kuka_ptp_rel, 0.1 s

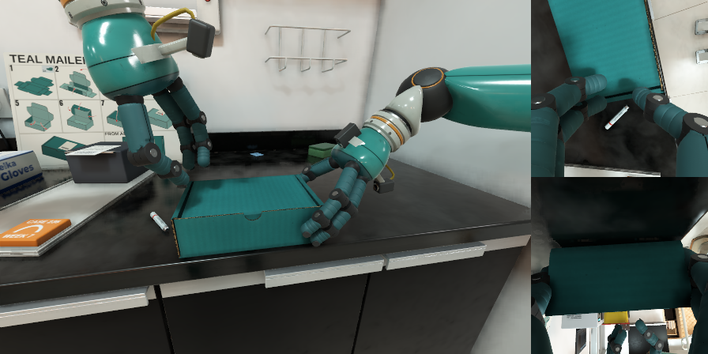R joints 62 52 -48 89 111 -65 -152, 486 -76 28, -9 73 -67, -99 -12 0, 111, tips 0 -67 147, 12 60 149, -12 64 148. L joints 86 57 -61 114 85 -79 63, 455 76 106, 19 -25 -95, -95 20 -24, 24, tips 0 21 145, 12 -20 146, -12 -20 147. Torso joints 470. Base. Head -3 20. Camera 201 -5 182, 94 -5 -34, -6 -100 0

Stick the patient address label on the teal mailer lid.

R: GRIP(96.9)
L: PTP_REL {A1 -1.04, A2 2.90, A3 0.22, A4 1.54, A5 -3.13, A6 0.85, A7 0.20}
L: GRIP(25.1)
